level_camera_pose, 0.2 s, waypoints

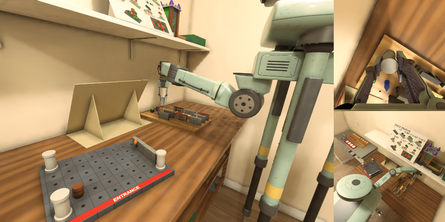R -18 254 1175, 0 100 0, 100 0 -8, 31. Base. Camera 355, 2 28 96, 100 -6 0
R495564544500600500600500492031 B500500500

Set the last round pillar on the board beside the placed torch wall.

R497555536500600500600500498000
